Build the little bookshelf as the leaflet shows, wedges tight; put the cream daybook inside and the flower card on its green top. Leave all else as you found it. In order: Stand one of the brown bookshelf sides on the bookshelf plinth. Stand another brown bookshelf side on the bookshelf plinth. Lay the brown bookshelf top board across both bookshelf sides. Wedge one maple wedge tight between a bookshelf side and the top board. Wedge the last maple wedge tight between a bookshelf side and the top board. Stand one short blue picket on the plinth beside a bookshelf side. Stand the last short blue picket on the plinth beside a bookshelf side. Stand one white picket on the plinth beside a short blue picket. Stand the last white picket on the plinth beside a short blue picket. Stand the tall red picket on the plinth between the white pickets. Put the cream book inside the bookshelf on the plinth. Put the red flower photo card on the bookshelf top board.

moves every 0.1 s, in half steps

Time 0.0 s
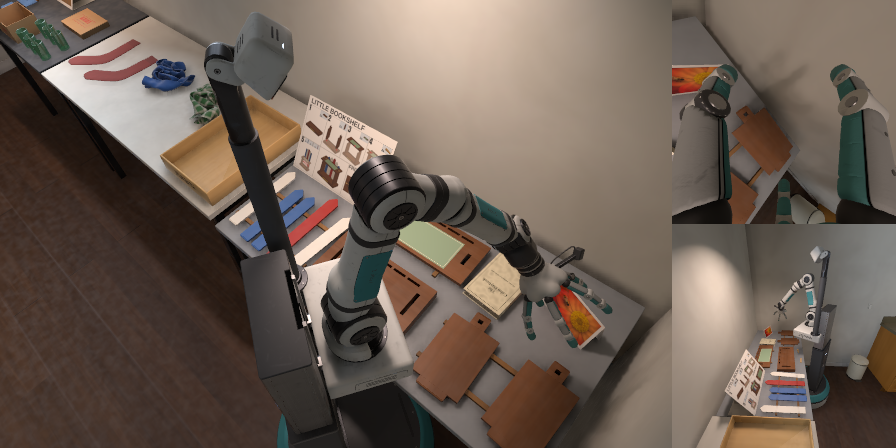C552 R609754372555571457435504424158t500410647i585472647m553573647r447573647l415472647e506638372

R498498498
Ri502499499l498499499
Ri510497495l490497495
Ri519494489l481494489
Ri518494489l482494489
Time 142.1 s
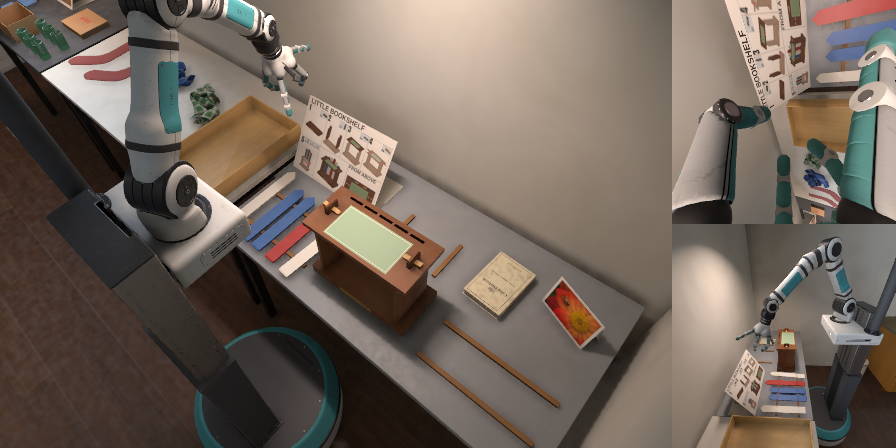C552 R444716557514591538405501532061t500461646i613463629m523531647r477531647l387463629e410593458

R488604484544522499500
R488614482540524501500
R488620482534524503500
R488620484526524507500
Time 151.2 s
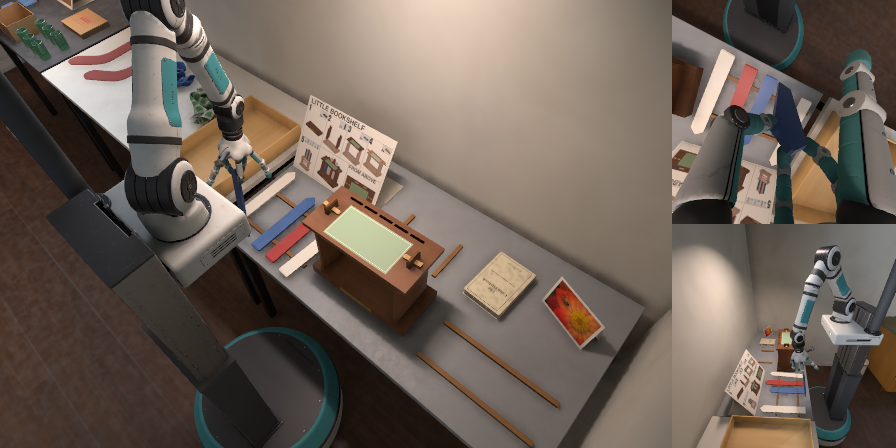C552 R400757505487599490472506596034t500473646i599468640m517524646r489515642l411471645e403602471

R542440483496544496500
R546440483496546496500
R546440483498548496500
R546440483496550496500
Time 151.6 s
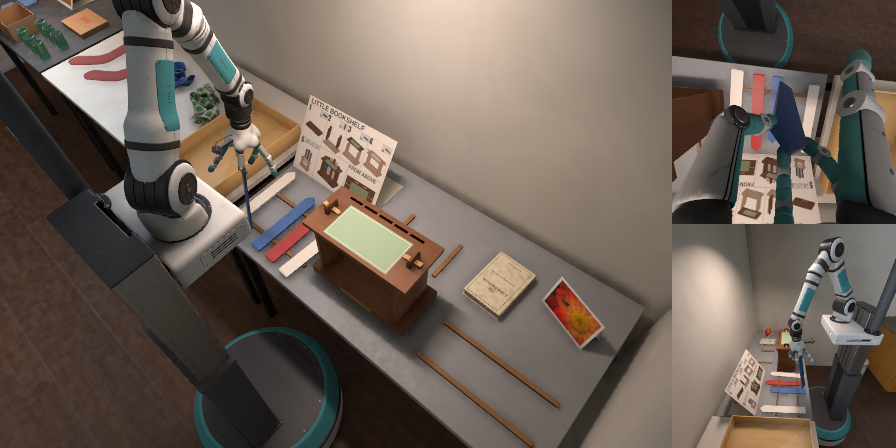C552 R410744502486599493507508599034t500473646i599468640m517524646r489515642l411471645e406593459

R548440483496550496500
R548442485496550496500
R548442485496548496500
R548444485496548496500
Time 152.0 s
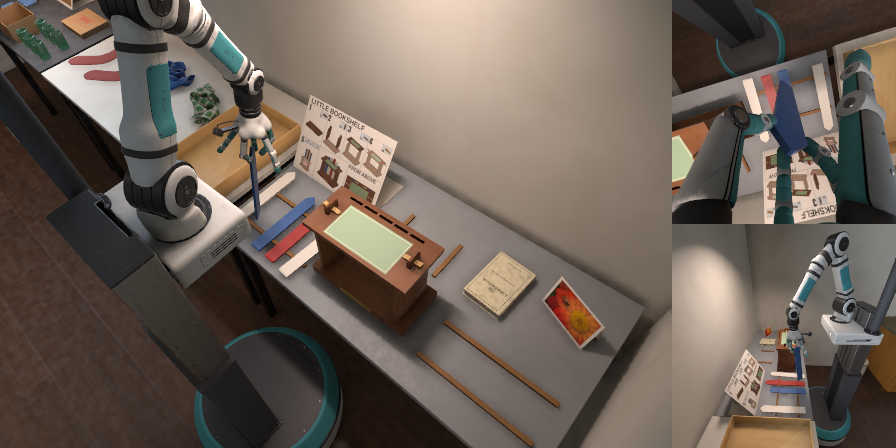C552 R421731500487599495544510589034t500473646i599468640m517524646r489515642l411471645e407587446

R548446483498550496500
R548446483498550496500
R548446485496548496500
R550448487496548496500
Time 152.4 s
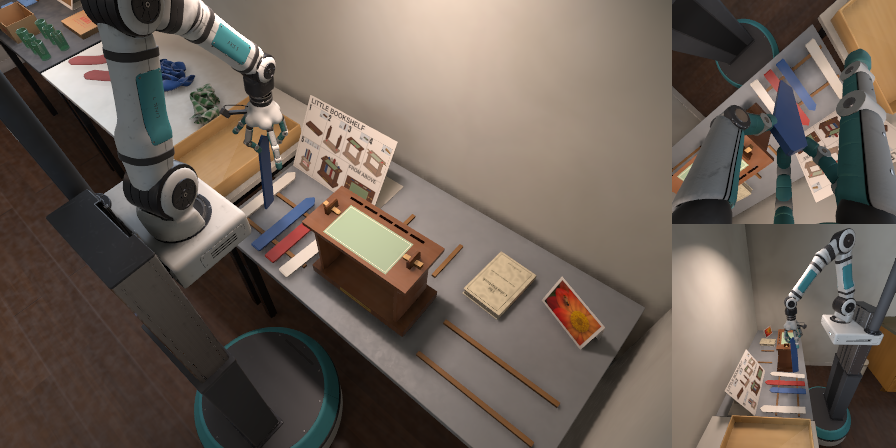C552 R432719497488599498575510566034t500473646i599468640m517524646r489515642l411471645e406583436

R552450487496550496500
R552452487496550496500
R552452489496548496500
R552454489498548498500
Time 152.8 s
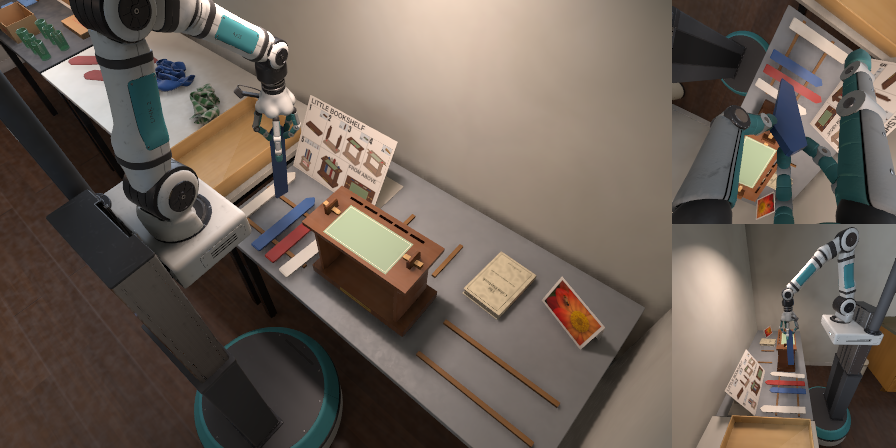C552 R443709495490600499594509533034t500473646i599468640m517524646r489515642l411471645e405582430

R554456491498550498500
R556458491496550496500
R556462489496548496500
R556464487498548496500m494487494r501499500
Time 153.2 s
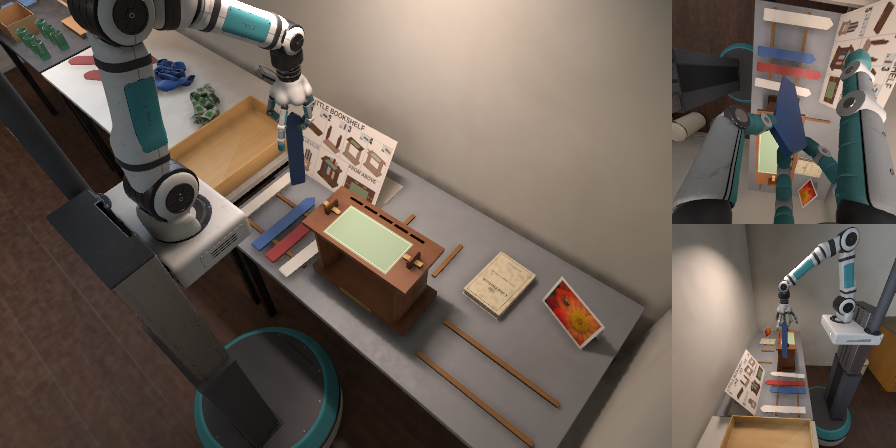C552 R455700493492600501600508495034t500473646i599468640m517524646r489515642l411471645e406581427

R556468485498550496500
R554472483498550496500
R554478477498548496500
R555482471498548496500
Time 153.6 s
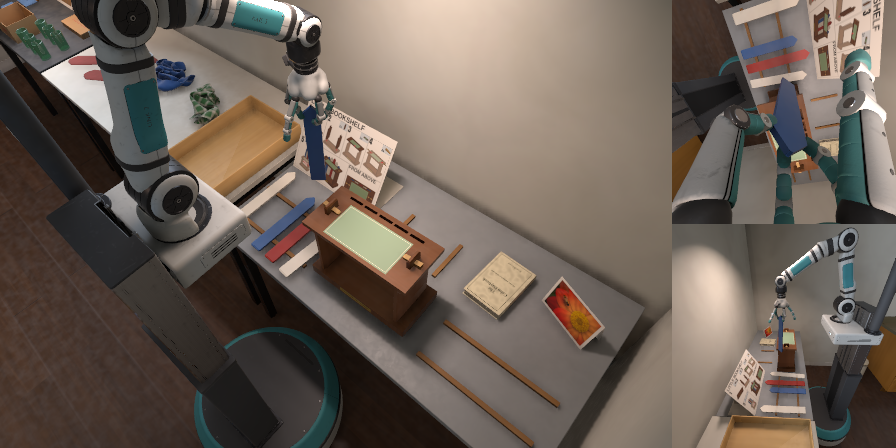C552 R468694490495600501591505458033t500473646i599468640m517524646r490514642l411471645e407581426

R553488465498548496500
R551492461498548496500
R547498457498546496500
R543504457498544496500
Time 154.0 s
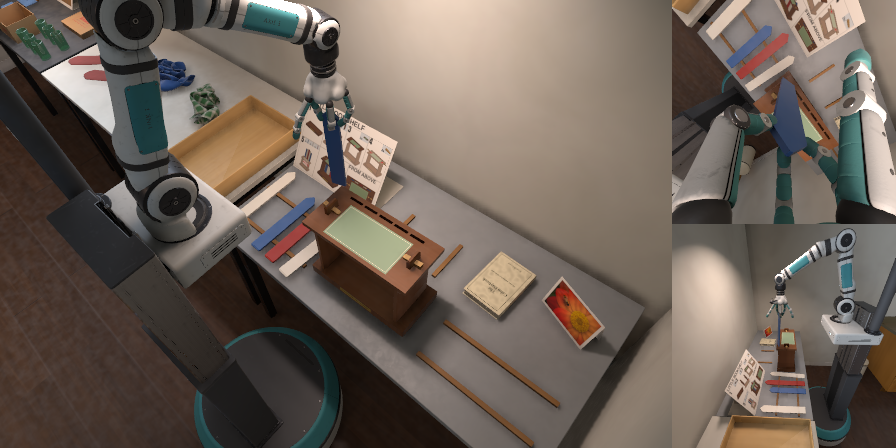C552 R479693482498600501570502428033t500473646i599468640m517524646r490514642l411471645e410582426

R535508461498536496500
R529510467498528496500
R518512476498520498500
R512512482500514498500
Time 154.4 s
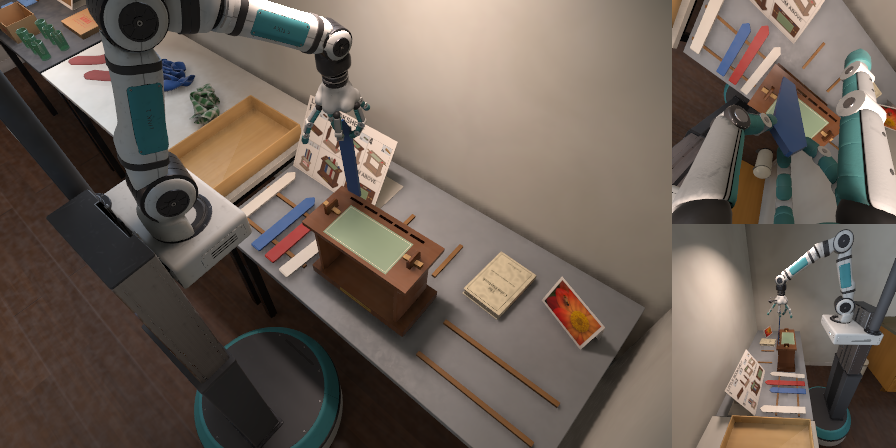C552 R486695475500600500551500414033t500473646i599468640m517524646r490514642l411471645e412582426

R506508490500508498500
R502504494
R500502496
hold
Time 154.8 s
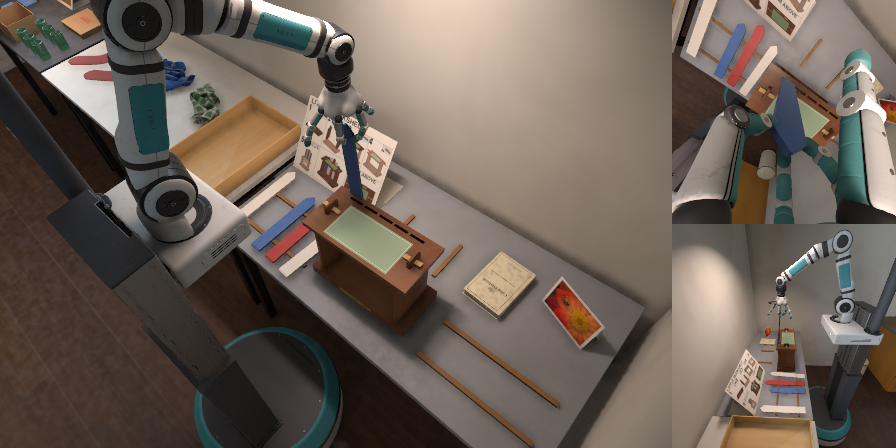C552 R487697474501600500548499412033t500473646i599468640m517524646r490514642l411471645e413582426

hold
hold
R496500496
R496502494
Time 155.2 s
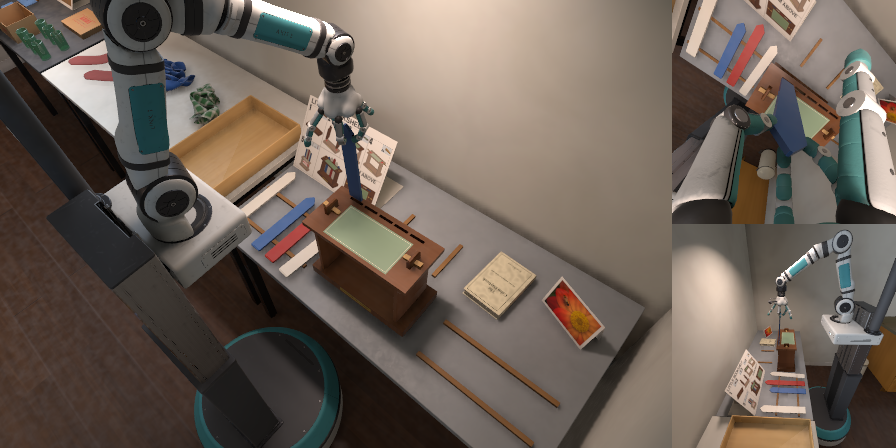C552 R487697474501600500548499412033t500473646i599468640m517524646r490514642l411471645e413582426

R496502492
R496502492502502500500
R496504494
R498506494
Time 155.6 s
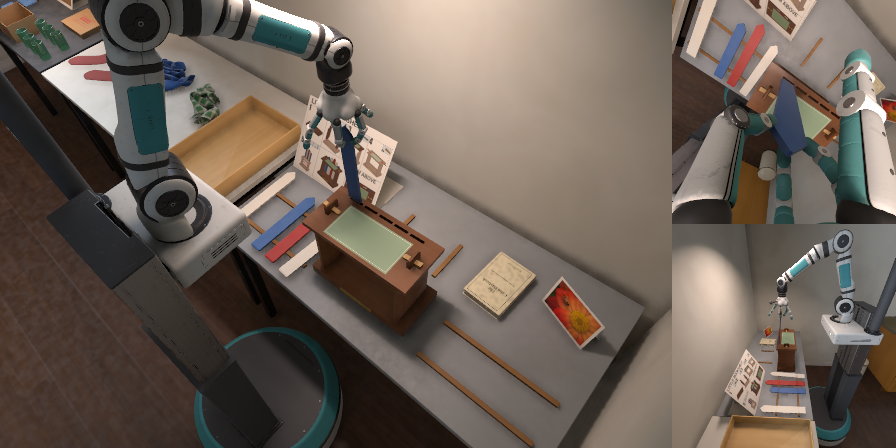C552 R486698473501600501548500412033t500473646i599468640m517524646r490514642l411471645e412582425

R498508494
R498508496
R498508498
R498508498
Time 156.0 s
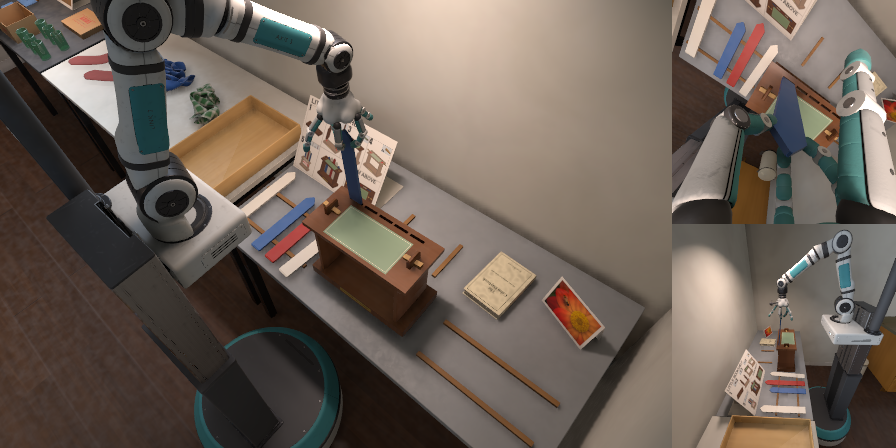C552 R486700473501600500548500412033t500473646i599468640m517524646r490514642l411471645e413582426

R500506498
R500504498
R500502496
hold
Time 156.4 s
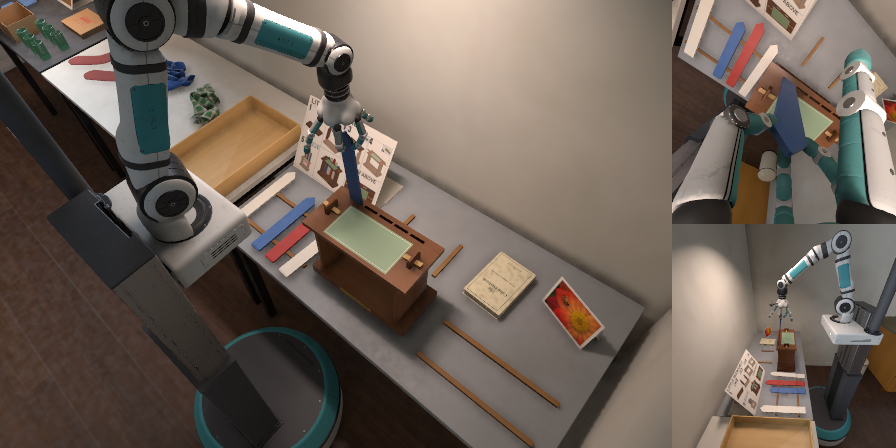C552 R486702473501600500548500412034t500472646i599468640m517524646r490514642l411471645e414583426

hold
hold
R502498502
R506500508498498500500
R510504514
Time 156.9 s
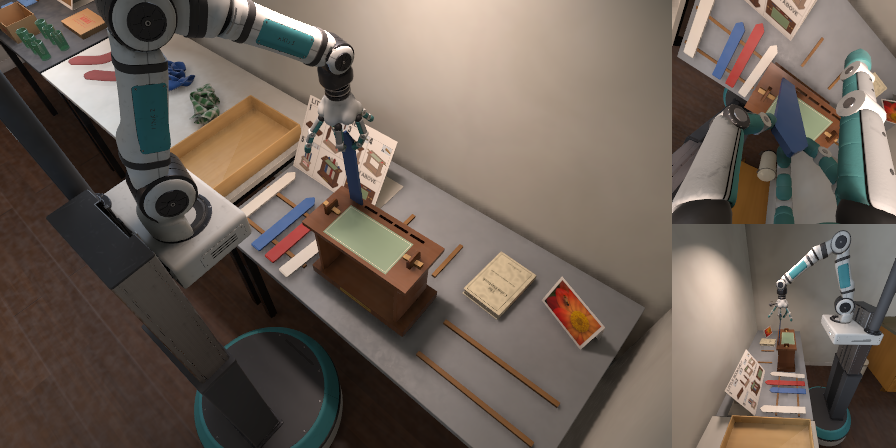C552 R487702474501600500548499412035t500472646i599468640m517525647r490514642l411471645e415583427

R512508518
R512514514t500510496m495484493
R506522506500498500500
R502532500
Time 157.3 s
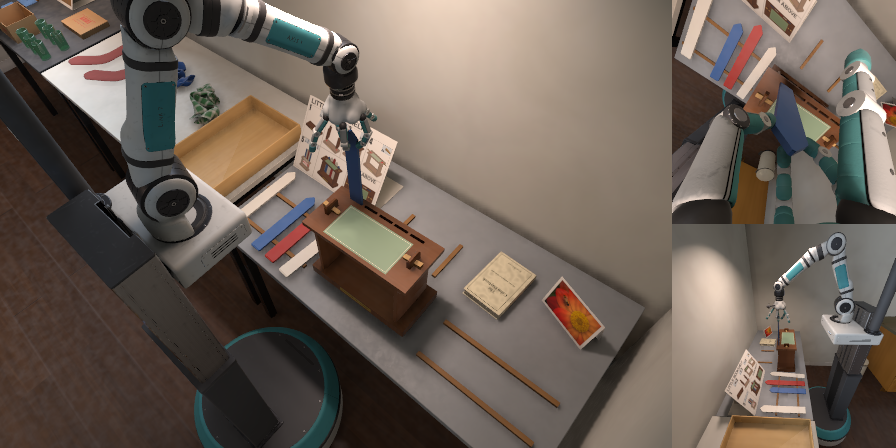C552 R489705477501600499549499413035t500471646i599468640m517525647r490514642l411471645e419585430

R500546498
R500558496500500498500
R500568496
R498578498
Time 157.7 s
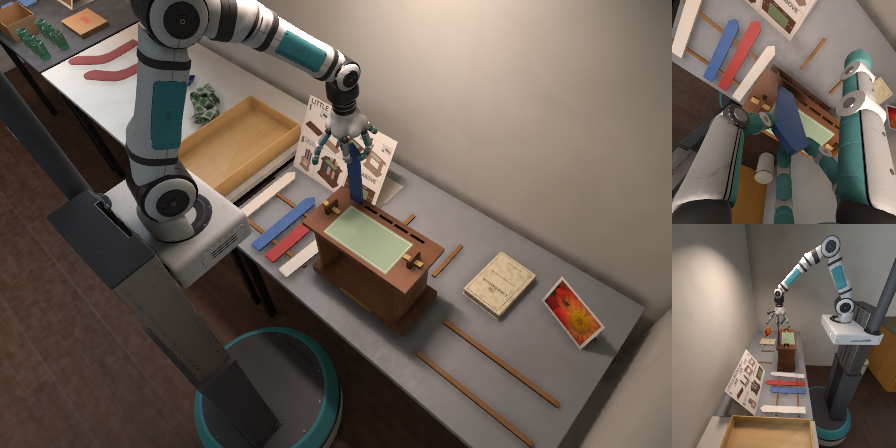C552 R489718477501600499549498413035t500471646i599468640m518525647r490514642l411471645e425588435

R498584496
R498584496
R500578496
R500566498
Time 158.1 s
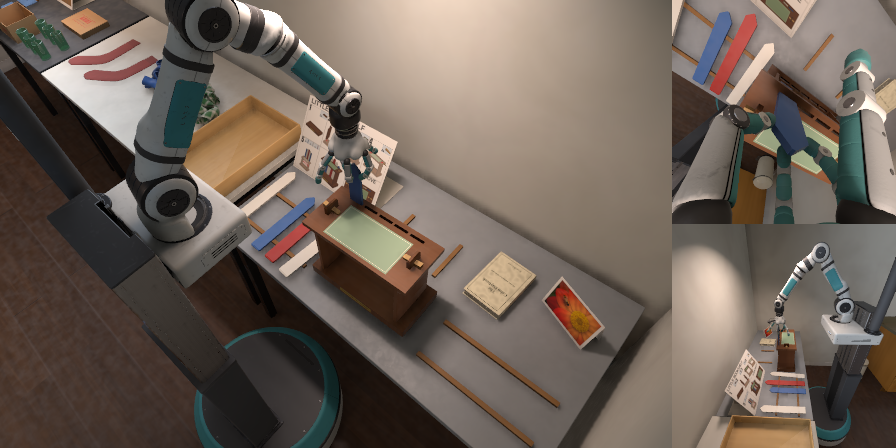C552 R489737477501600499549498413035t500471646i599468640m518525647r490514642l411471645e436595442

R498552498
R498534496
R498518496
R500506498
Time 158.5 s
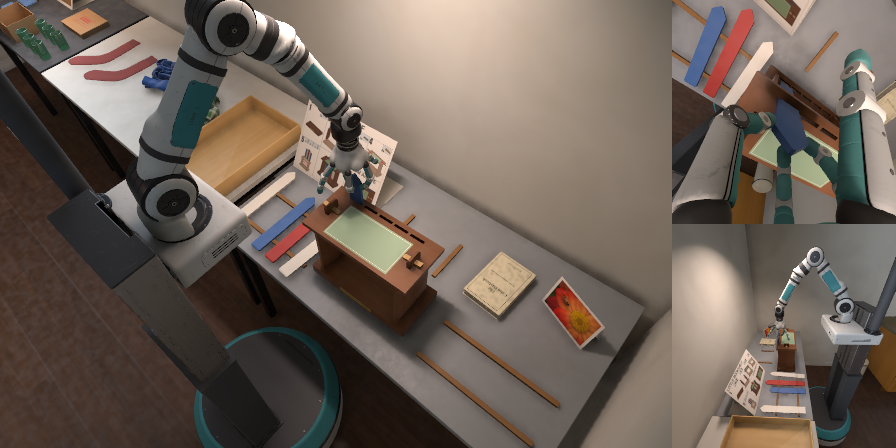C552 R489746477501600499549498413035t500471646i599468640m518525647r490514642l411471645e440599445

hold
hold
hold
R500504498
R500512498
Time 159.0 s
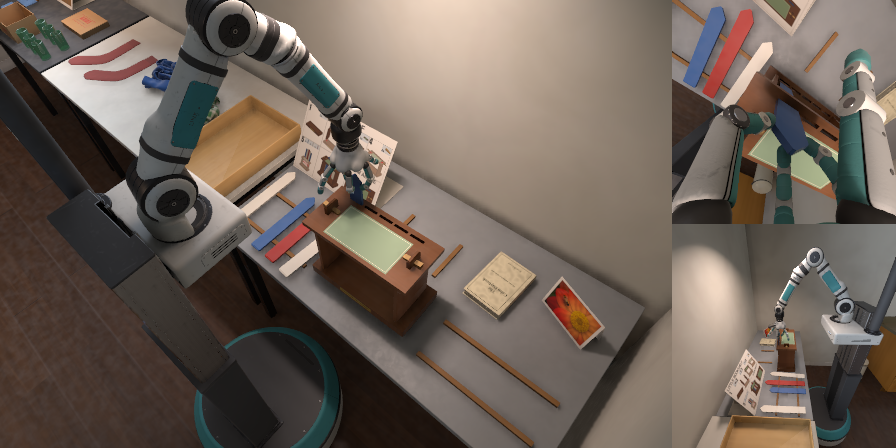C552 R489746477501600499549498413035t500471646i599468640m518525647r490514642l411471645e441600445

R500524498500500502500
R500532498
R500538498
R498536498
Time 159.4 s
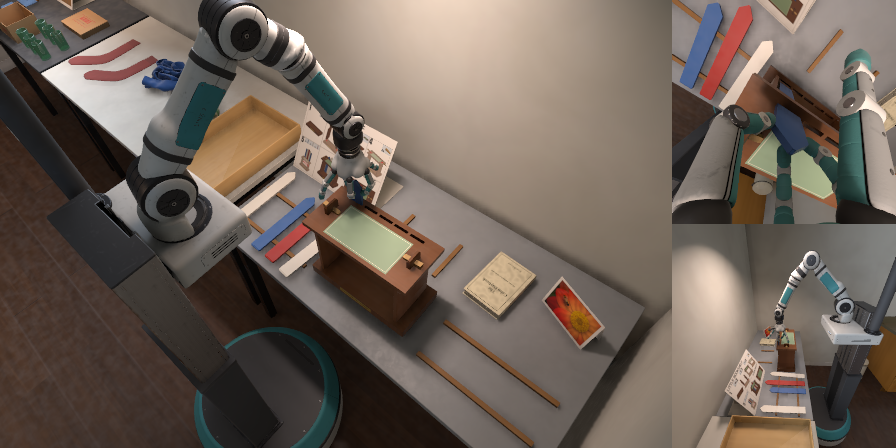C552 R489753477500600499549499413035t500471646i599468640m518525647r490514642l411471645e445604448

R498528496
R500518498
hold
R498500498
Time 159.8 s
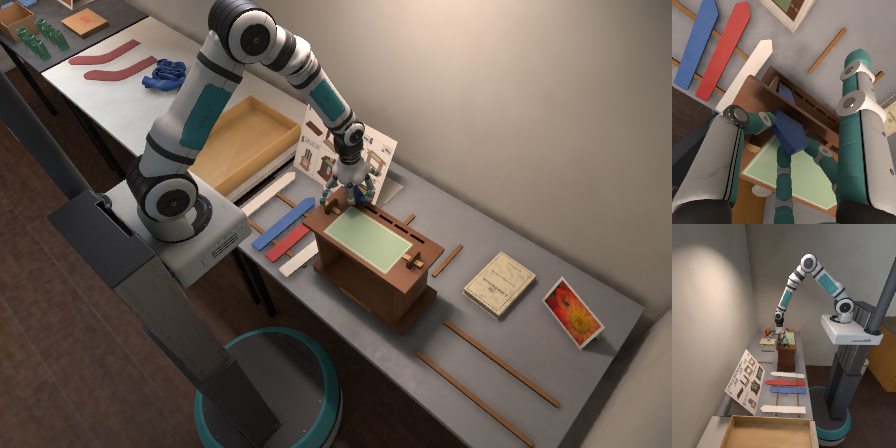C552 R489758477500600499549499413035t500471646i599468640m517525647r490514642l411471645e447607449

hold
hold
hold
R500500496502500500500
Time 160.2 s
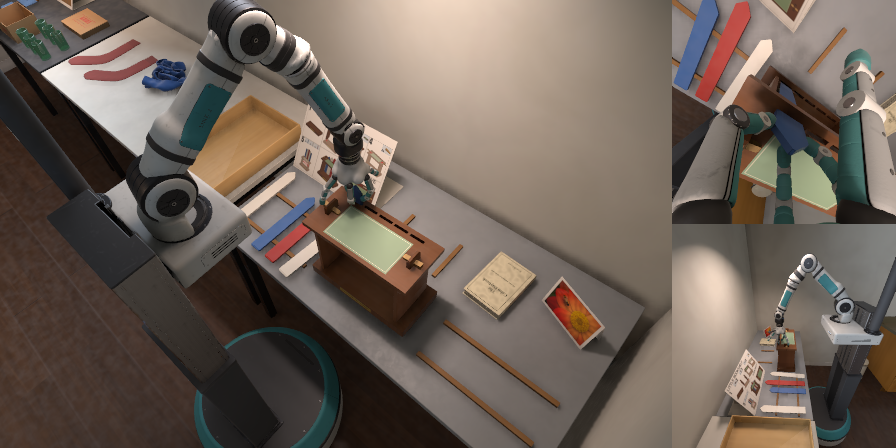C552 R489758477500600499549499413035t500471646i599468640m517525647r490514642l411471645e447607449

hold
hold
hold
R500500498
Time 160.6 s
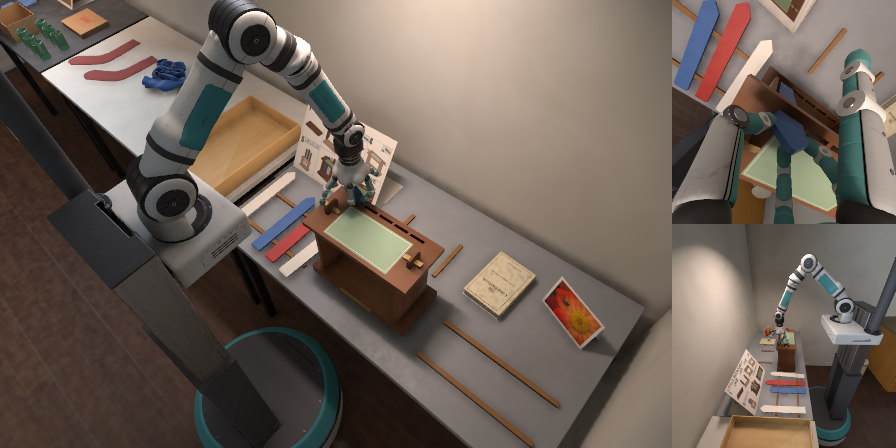C552 R489758477500600500549499413035t500471646i599468640m517525647r490514642l411471645e447607449

R500504498
R500508498502500500500
R498510498
R498510498
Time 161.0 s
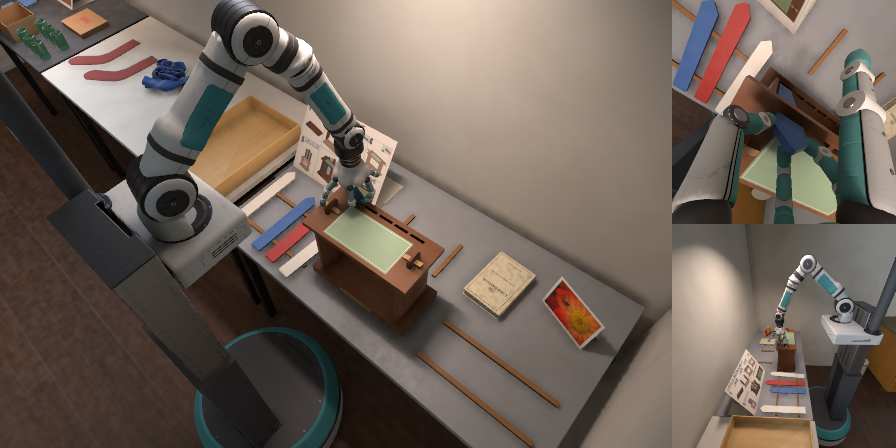C552 R489760477500600500549500413035t500471646i599468640m517525646r490514642l411471645e448608449

R498498498
hold
hold
hold
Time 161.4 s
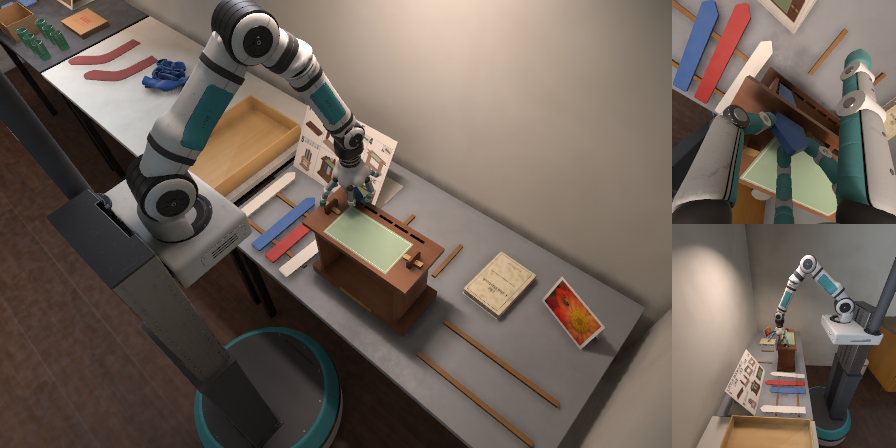C552 R489760477500600500549500413035t500471646i599468640m517525646r490514642l411471645e448608449

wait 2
R500494498
R500490498
R498490498
R498490498
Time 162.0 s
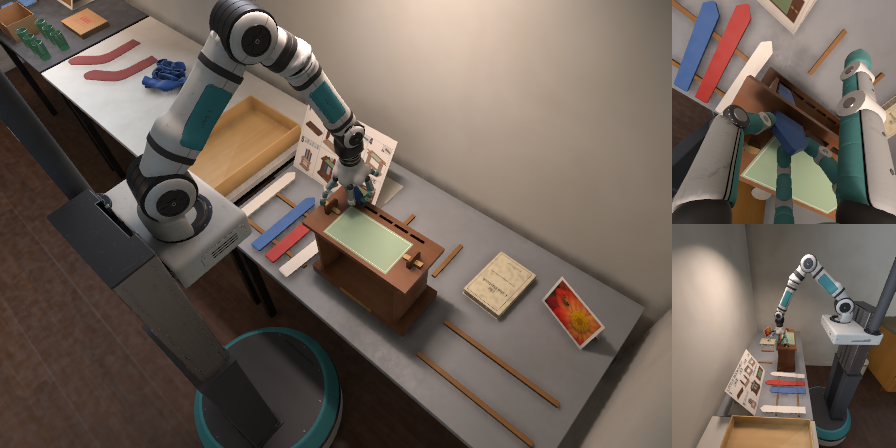C552 R489759477500600500549500413035t500471646i599468640m517525646r490514642l411471645e448607449

hold
hold
hold
R500500498
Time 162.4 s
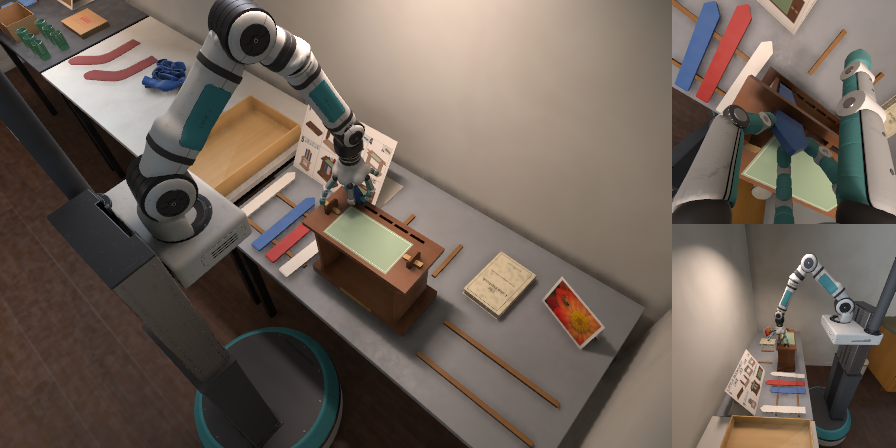C552 R489758477500600500549500413035t500471646i599468640m517525646r490514642l411471645e447607449

hold
R498500496
hold
Rm495485494
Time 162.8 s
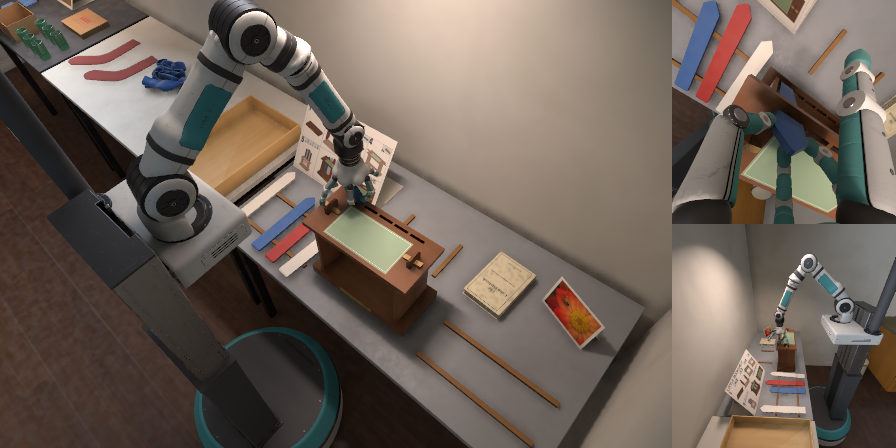C552 R489759477500600500549500413035t500471646i599468640m517525646r490514642l411471645e447607449

R500498498
hold
hold
hold
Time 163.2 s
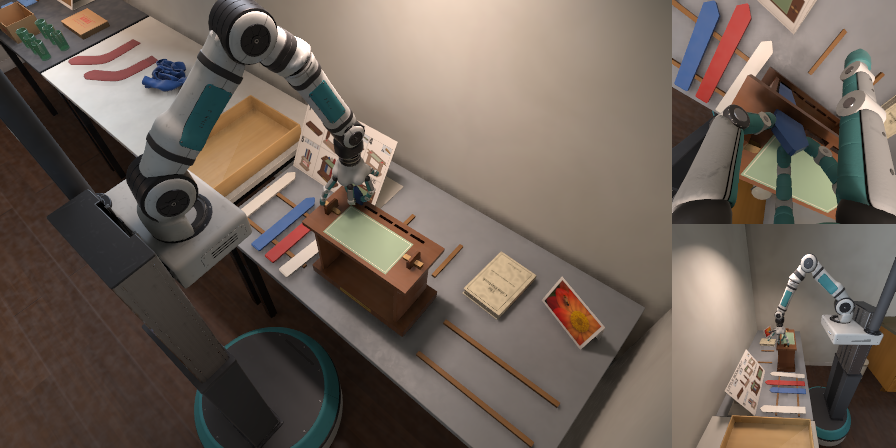C552 R489759477500600500549500413035t500471646i599468640m518525646r490514642l411471645e448607449

R498502498
R498508498500500498500
R498510498
R498510498
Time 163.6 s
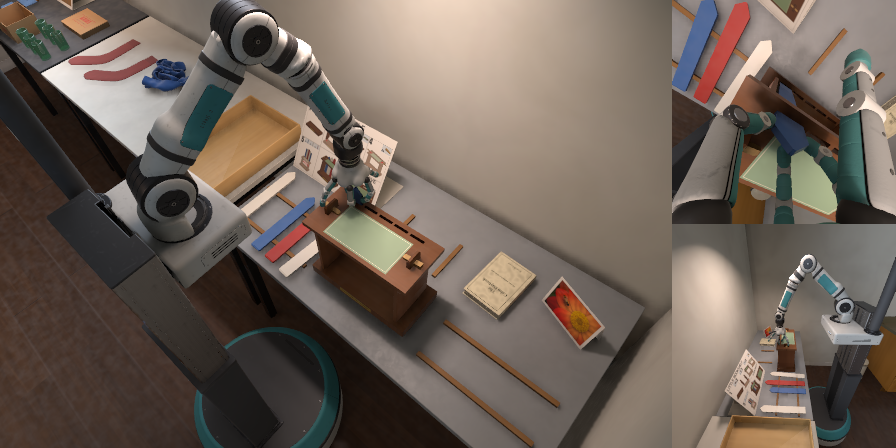C552 R489760476501600500549500413035t500471646i599468640m518525646r490514642l411471645e448608449

R500508498
R500506498
R500508498
R500508498
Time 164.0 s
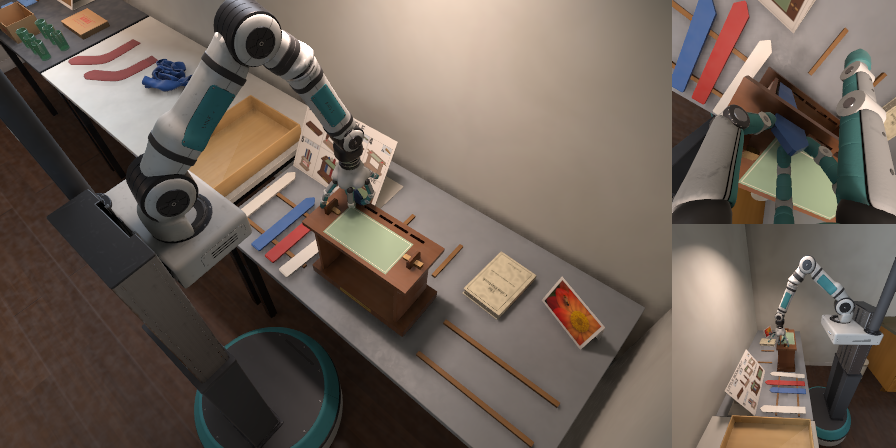C552 R489762477501600500549500413035t500471646i599468640m518525646r490514642l411471645e449609450

R500508498
R498508498
hold
R500500498
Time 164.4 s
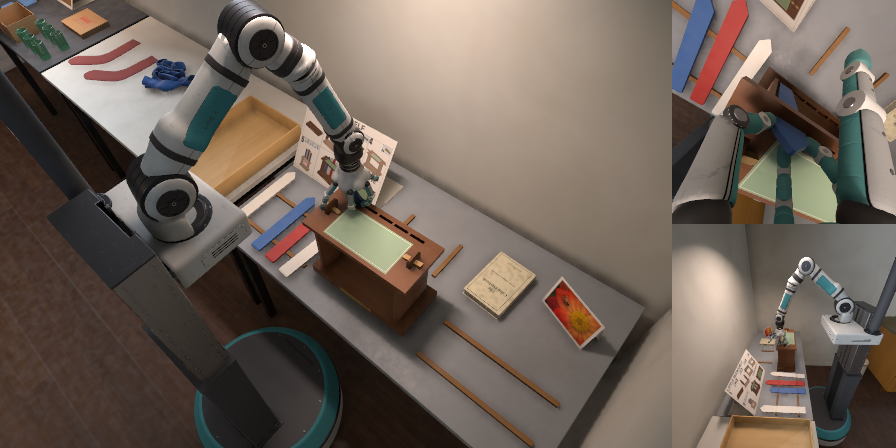C552 R489764477501600500549500413035t500471646i599468640m518525646r490514642l411471645e450611451

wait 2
Rt500510496m495488495
Rt500504498m498495498
Rt500499500m501500500
Rr499501500
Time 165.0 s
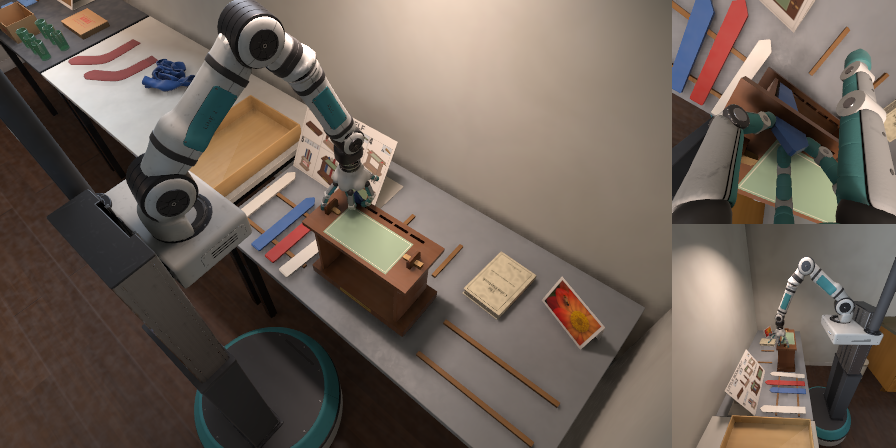C552 R489764477501600500549500413036t500470646i599468640m518526647r490514642l411471645e450611451

Rt500499500m501500500
Rt500499500m501500500r499502500
Rt500498500m501502500r498503501l498499499
Rt500494500i504499497m504505500r494508502l493498497
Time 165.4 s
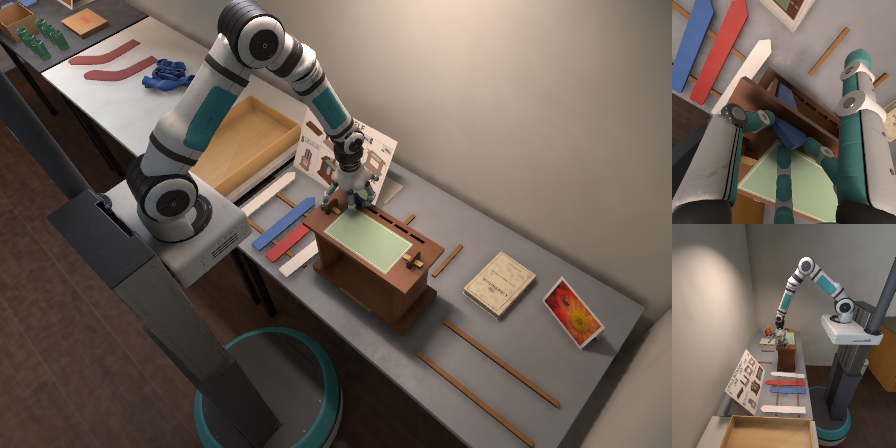C552 R489764477501600500549500413040t500468647i599468640m519527647r488516642l411471645e450611451

Rt500492500i508497493m505506500r491512503l488496493
Rt500495500m503504500r492512503l487496492
Ri506498495m501501500r494508502l487496491
Ri511497490r496505502l490497493
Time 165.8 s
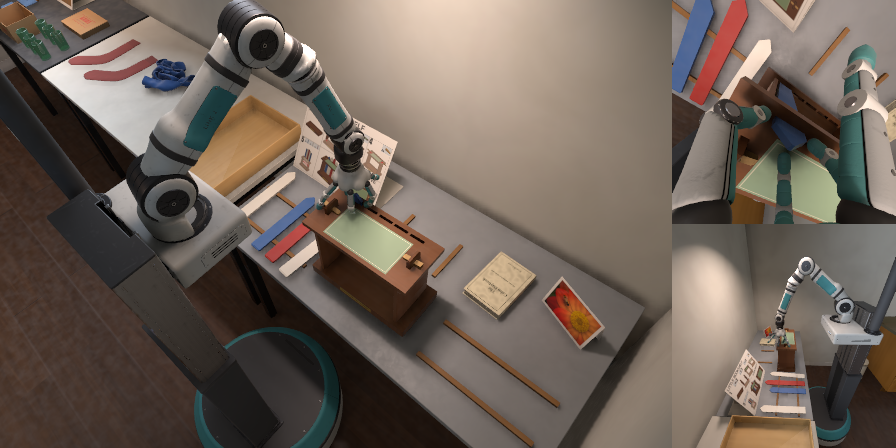C552 R489764477501600500549500413058t500462647i603466638m523532647r480528646l398467637e450611451

Rr498503501l493497495
R498496498l495498496
R498490498l495498496
R498480498i506498494
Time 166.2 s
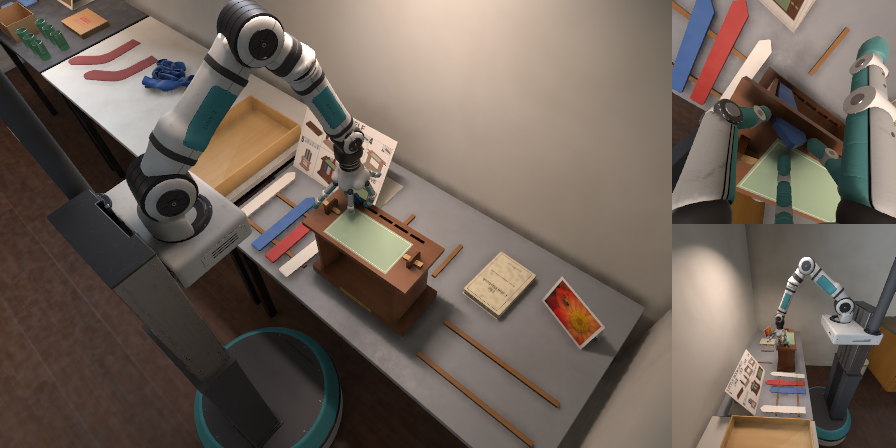C552 R489763477501600500549500413060t500462647i609465633m523531647r478531647l389464631e450610450

R498470498502498500500i504499496
R496460502502494496500
R492454506504488492500i504499496
R486452512506478488500i504498496
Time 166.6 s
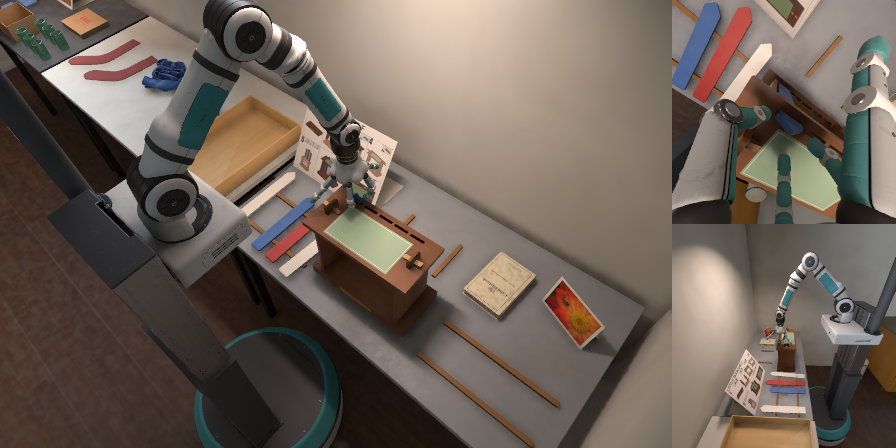C552 R489755477504600502553500415060t500462647i609465633m523531647r478531647l387463629e445604448

R482450518510470484500
R477454526512460478500
R473460529513452472500i504499496
R471466531511448470500
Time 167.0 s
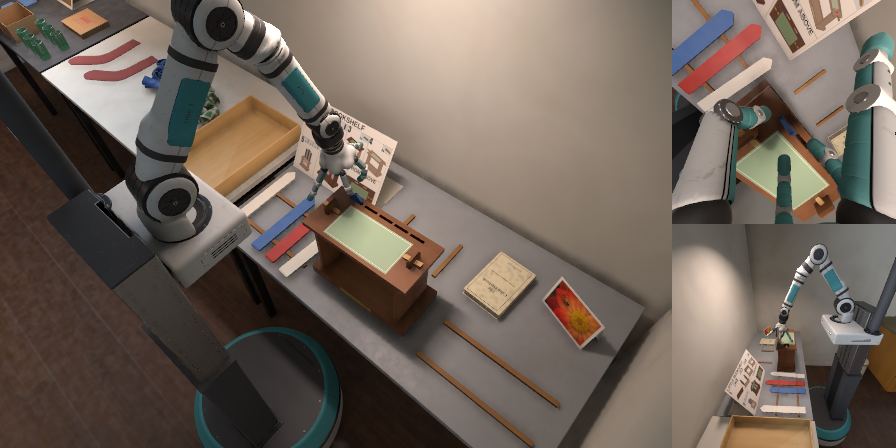C552 R484746483518597514575495435060t500462647i611464631m523531647r478531647l387463629e434595444

R469470533509444468500
R469476535509444466500
R467480537507444466500
R465486539501444466500
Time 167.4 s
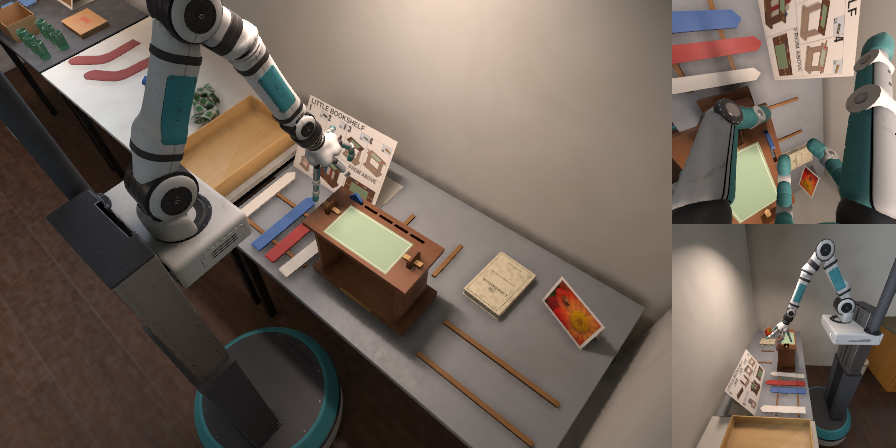C552 R478740492532590530593476471060t500462647i611464631m523531647r478531647l387463629e427591444

R465490539499444468500
R467498539497442468500
R467504541493442470500
R467514543489442472500
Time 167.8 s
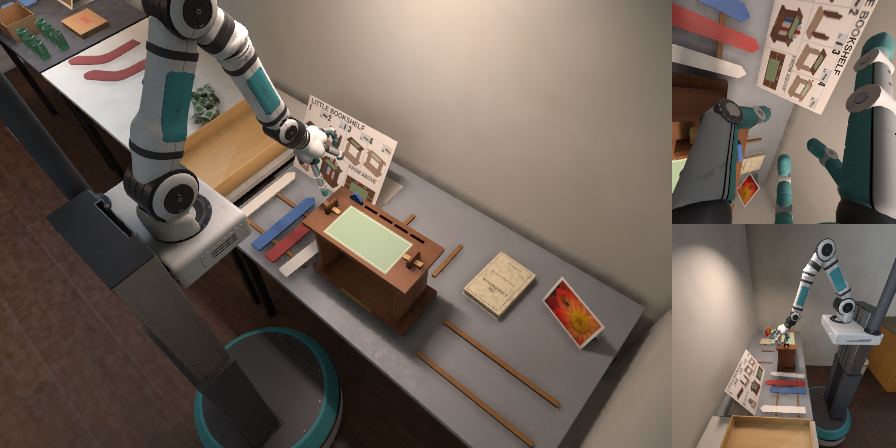C552 R471739502538582542588454513060t500462647i611464631m523531647r478531647l387463629e424592448

R467522543485442474500
R467536543482442478500
R467546543478442480500
R469556543474444483500
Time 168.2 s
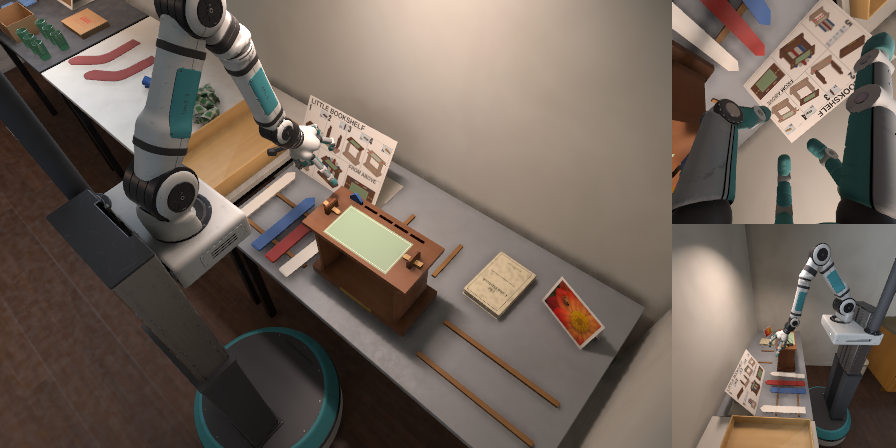C552 R464747513533582546563445555060t500462647i611464631m523531647r478531647l387463629e426598458

R469566541472444485500
R469578539470444489500
R469588537468444491500
R471594535468444495500
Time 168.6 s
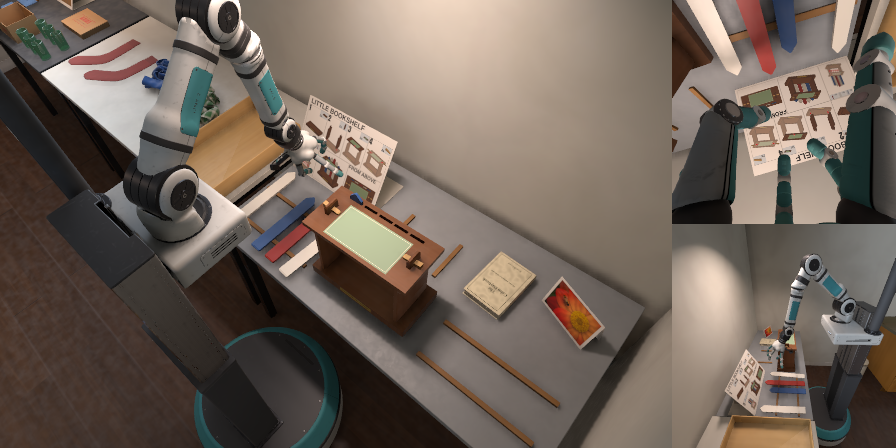C552 R457765522522590538527457586060t500462647i611464631m523531647r478531647l387463629e428611472

R471596533468448497500
R480576524476460500500
R488546514486476500500
R492528506492484500500
